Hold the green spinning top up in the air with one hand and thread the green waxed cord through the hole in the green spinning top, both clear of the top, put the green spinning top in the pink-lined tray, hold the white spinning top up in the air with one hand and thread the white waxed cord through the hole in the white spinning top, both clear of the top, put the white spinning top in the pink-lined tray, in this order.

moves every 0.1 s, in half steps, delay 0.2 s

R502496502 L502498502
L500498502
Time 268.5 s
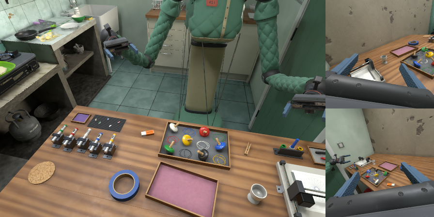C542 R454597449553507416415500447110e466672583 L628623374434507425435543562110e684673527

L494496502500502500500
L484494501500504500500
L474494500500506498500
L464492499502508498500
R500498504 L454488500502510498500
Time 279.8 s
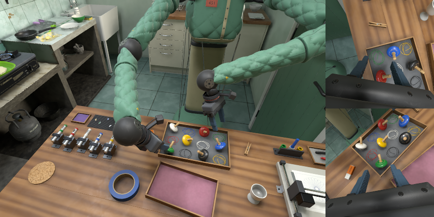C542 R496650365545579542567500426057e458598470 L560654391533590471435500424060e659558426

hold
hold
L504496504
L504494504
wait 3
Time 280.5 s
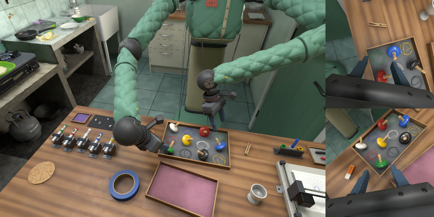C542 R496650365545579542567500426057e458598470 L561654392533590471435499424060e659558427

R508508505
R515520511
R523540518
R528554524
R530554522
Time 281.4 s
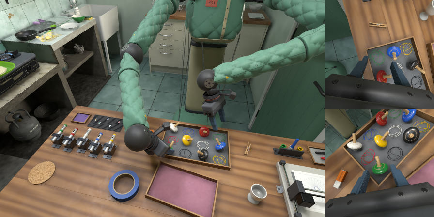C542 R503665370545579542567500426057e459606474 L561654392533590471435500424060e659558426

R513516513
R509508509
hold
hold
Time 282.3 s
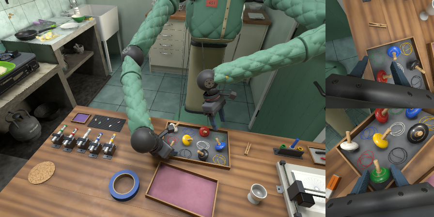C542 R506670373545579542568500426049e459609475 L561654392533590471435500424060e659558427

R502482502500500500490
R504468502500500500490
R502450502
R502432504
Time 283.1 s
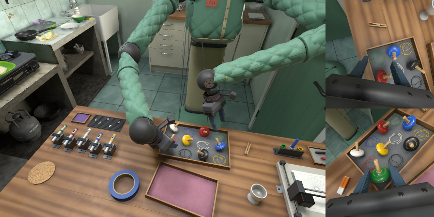C542 R506653374548578541567498426048e451603477 L561654392533590471435499424060e659558426

R508430546503514464500
R508430546503514462500
R509432543503512462500 L502498502
R509430543503514462500
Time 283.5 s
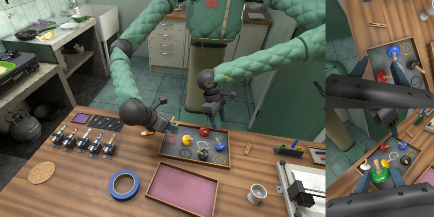C542 R507637382567565537559485420048e441606487 L561653392533590471435499424060e660558427

R510432545501514462500
R508432546501514462500
R505432544501514462500
R505428544501516462500
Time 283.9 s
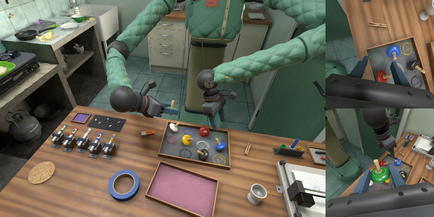C542 R509623391584544530545472415048e434614499 L561654392533590471435499424060e660558427

R505428544501516462500
R505430544501514462500
R503432542501514464500
R503434540501514466500
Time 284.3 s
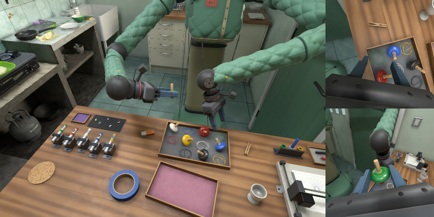C542 R509608400596520520526462411048e429621512 L561654392533590471435499424060e660558427

R503446532502512472500
R504462524500510478500
R503480512
hold
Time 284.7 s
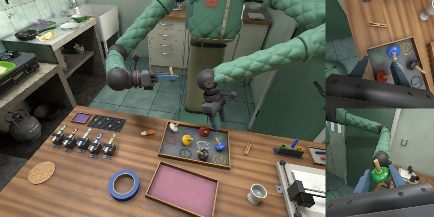C542 R510596407599499511510459409048e428628522 L561654392533590471435499424060e660558427

hold
hold
hold
R502496504
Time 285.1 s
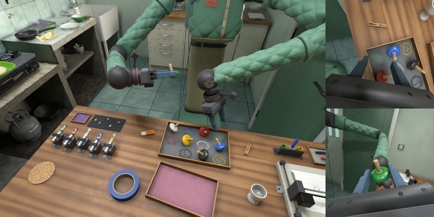C542 R509595407599496510507459409048e428629522 L561654392533590471435500424060e660558427

R504496506
R504494506
R504494506
hold
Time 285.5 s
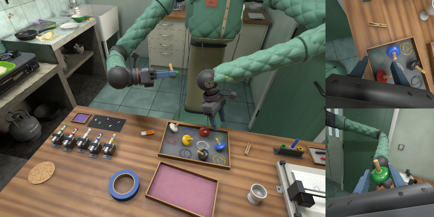C542 R510595408599496510507459409048e428629523 L561654392533590471435499424060e660558427

R504496502
hold
L502498502500500500460
L506506500500498500460e488508499
L510518497500494500460e486514499
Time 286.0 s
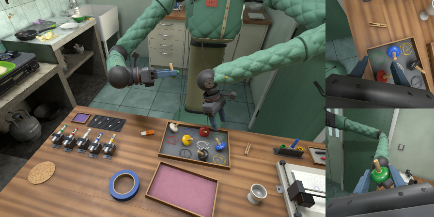C542 R510595408599496510507459409048e428629523 L561654392533590471435500424058e660558427

L517534491500488500472
L521546488500482500500
L525548486500484500500
L521542488500488500500
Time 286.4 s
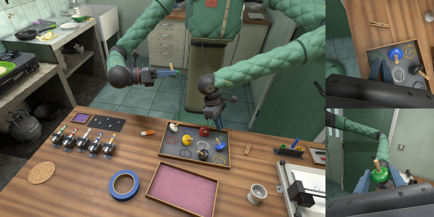C542 R510595408599496510507459409048e428629523 L563661390536590474441500419007e659562427

L521534490
L518528495
L512518495
L506516498
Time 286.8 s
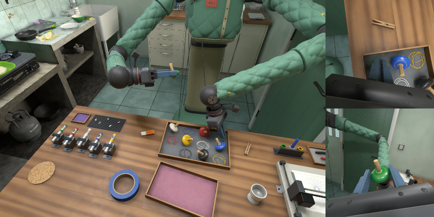C542 R510595408599496510507459409048e428629523 L567669387537590476446500416007e660567427

L504510500
L502508502
L502504502
hold
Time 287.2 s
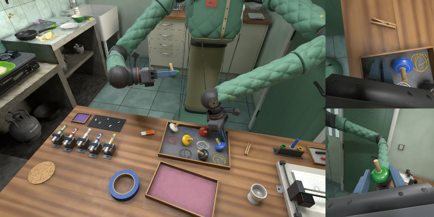C542 R510595408599496510507459409048e428629523 L568672386537590476446500416007e660569428

hold
L502502502500500502497
hold
hold
hold
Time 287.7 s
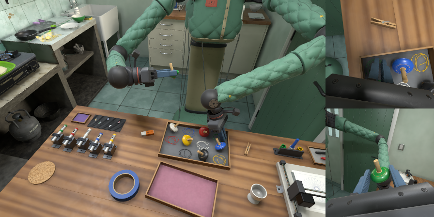C542 R510595408599496510507459409048e428629522 L568672386537590476446500416007e660569428

hold
hold
L502502502500500500500
hold
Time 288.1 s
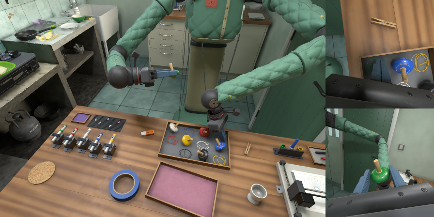C542 R510595408599496510507459409048e428629522 L568672387536590476446500416000e660569428

hold
L502490502e490496499
L502474502
L502446502
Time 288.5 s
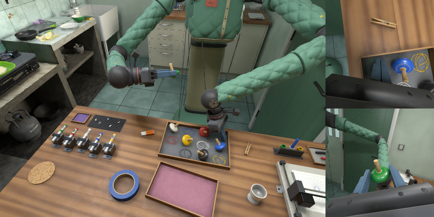C542 R510595408599496510507459409048e428629523 L568672387537590476446500416000e660568428

L502424504
L504400502
L504388504e504446496
L504382502e506442498
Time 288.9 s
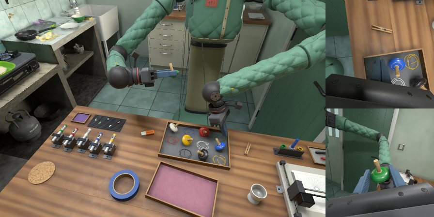C542 R510595408599496510507459409048e428629523 L568658387536590476445500416000e663561427

L500386502e500446498
R512496499502502498500 L502382500
R528494498502504498500 L504384502
R552488494502510500500 L506382502
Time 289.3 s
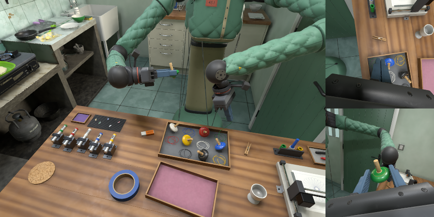C542 R511595408599495509506459409048e428629523 L568634387536590476445499416000e667547427

R573484490502514500500e521508482 L506384502e498446502
R591482487504518498500 L506384502e496442504
R599480484506520498500 L508386501
R603482482506522498500 L508386501
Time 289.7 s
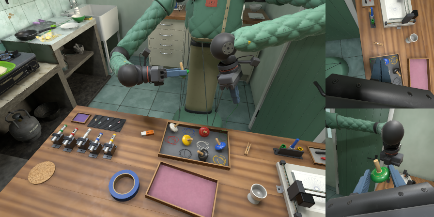C542 R524592405600494500498461408048e431631521 L569609386536590476445500416000e670534429

R605480482504522498500 L510384501
R603480484504522498500 L510386501e493428513
R601480484504520498500 L508392503e487412517
R587480483504516498500 L497416514e481436512
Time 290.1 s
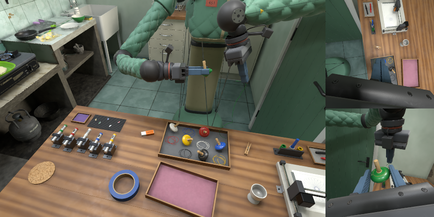C542 R545589401599493485484465408048e437634516 L570586386536590476446500416000e672521432

R567480481502512498500 L488454525e476480500
R544482478502508498500 L482486525e473500494
R529486482 L484504521
R511492491 L491506513
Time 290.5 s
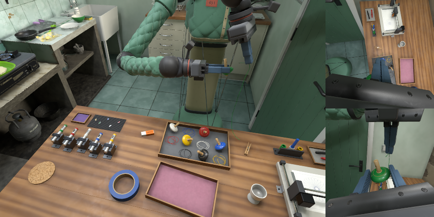C542 R560585397597491477475467409048e442634510 L568575390537590476446500416000e670511434

hold
R502496504
R504496504
hold
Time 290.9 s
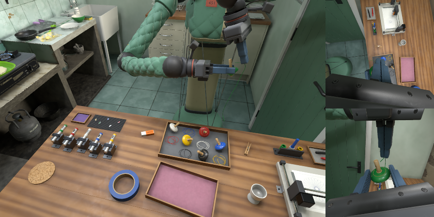C542 R561585396597491476474467409048e443633508 L566576391537590476446500416000e669511433

hold
R502498500
R502498500
hold
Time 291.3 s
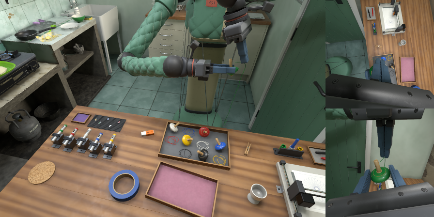C542 R561585396597491476474467409048e443633508 L566576391537590476446500416000e669511433

hold
hold
hold
hold
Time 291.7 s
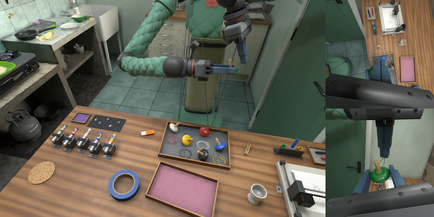C542 R561585396597491476474467409048e443633508 L566576391537590476446500416000e669511433

hold
hold
hold
hold
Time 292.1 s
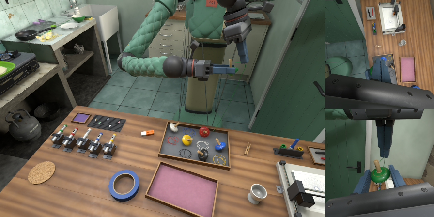C542 R561585395597491476474467409048e443633508 L566576391537590476446500416000e669511433

hold
hold
hold
hold
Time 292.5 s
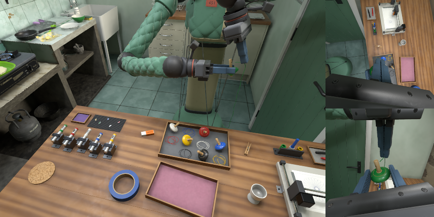C542 R561585396597491476474467409048e443633508 L566576391537590476446500416000e669511433

hold
hold
hold
hold
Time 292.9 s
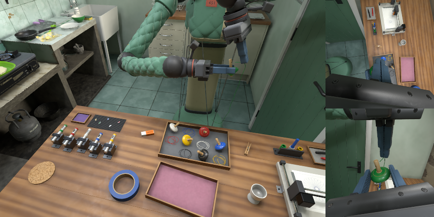C542 R561585395597491476474467409048e443633508 L566576391537590476446500416000e669511433

hold
hold
hold
hold
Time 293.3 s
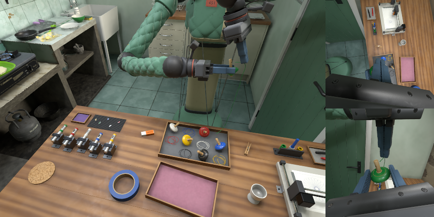C542 R561585396597491476474467409048e443633508 L566576391537590476446500416000e669511433

hold
hold
hold
hold
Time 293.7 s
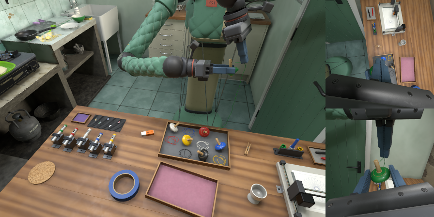C542 R561585395597491476474467409048e443633508 L566576391537590476446500416000e669511433

hold
hold
hold
hold
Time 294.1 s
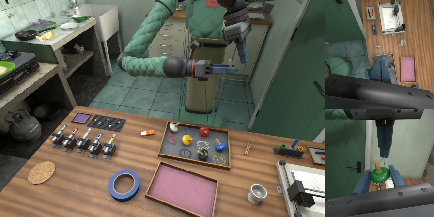C542 R561585396597491476474467409048e443633508 L566576391537590476446500416000e669511433

hold
hold
hold
hold
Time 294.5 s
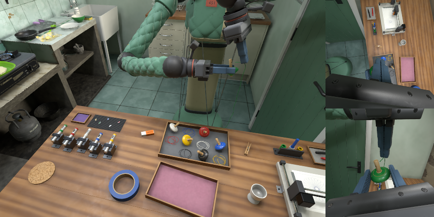C542 R561585395597491476474467409048e443633508 L566576391537590476446500416000e669511433

hold
hold
hold
hold
